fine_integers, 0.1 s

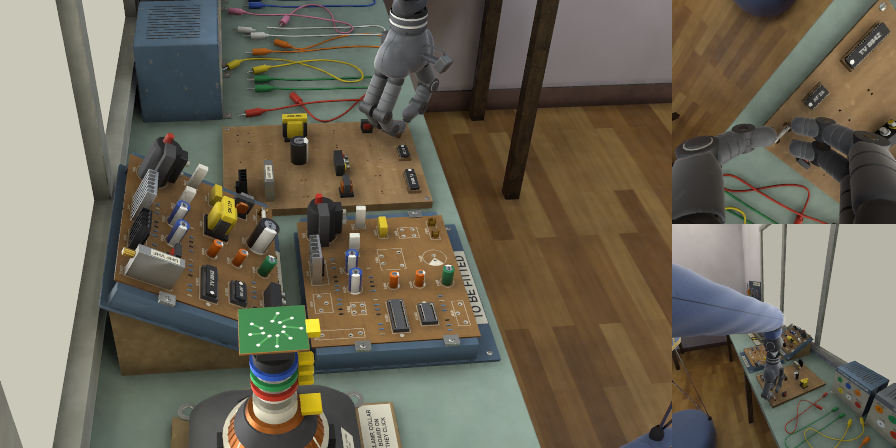R 694 -294 798, -1 0 -100, 59 81 0, 15, tips 0 -20 158, 15 17 160, -15 17 160. Base. Camera 623 947 1591, 11 -76 -64, -99 -16 3
69390,-29360,79819,-9702,-29814,-13,1528,0,-2035,15823,1517,1738,15974,-1517,1748,15980,0,0,0

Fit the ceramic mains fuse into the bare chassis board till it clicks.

69504,-29349,79882,-9697,-29817,-14,1559,0,-1941,15798,1517,1837,15973,-1517,1846,15979,4,6,0
